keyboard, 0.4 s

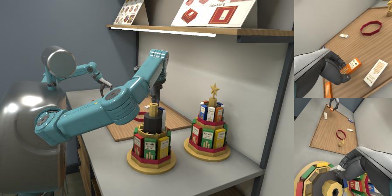R 43 332 881, -2 97 -25, 12 25 96, 15, tips 15 31 125, 21 61 125, 4 61 125. L -273 479 1421, -5 99 -14, -90 -10 -42, 23, tips 15 -27 124, 21 -64 126, 4 -66 125. Base. Camera 568, 1 32 95, 100 -3 0

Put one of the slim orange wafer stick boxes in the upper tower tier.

R> a14 r33 w36 i4 e1 j2 z18 thumb 0 -6 -1 index 0 8 0 middle 0 9 0 L> d44 r49 s65 k12 e11 j1 x15
